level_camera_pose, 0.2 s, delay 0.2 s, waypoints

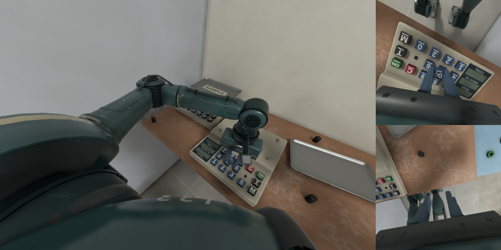R 373 281 13, 0 100 1, 72 0 -70, 34. L 160 403 236, -1 100 -2, -87 0 49, 22. Base. Camera 494, 0 70 72, 100 0 0
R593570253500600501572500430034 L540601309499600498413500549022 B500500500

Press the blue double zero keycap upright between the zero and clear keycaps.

R593570253500600500572500431034 L552605299499600497428501569010
